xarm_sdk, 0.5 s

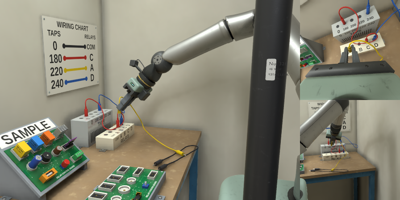R 358 594 144, -7 67 -74, 96 -16 -23, 11. Base. Camera -525 201 343, 94 30 -18, 30 -95 0
arm.set_servo_cartesian([358.2, 593.7, 144.0, -162.6, -39.3, 69.5])
arm.set_gripper_position(86)
base.move(0.0, 0.0, 0.0)

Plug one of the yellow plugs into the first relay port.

arm.set_servo_cartesian([352.9, 631.1, 97.2, -179.4, -46.8, 93.8])
arm.set_gripper_position(0)
base.move(0.1, 0.0, 0.0)
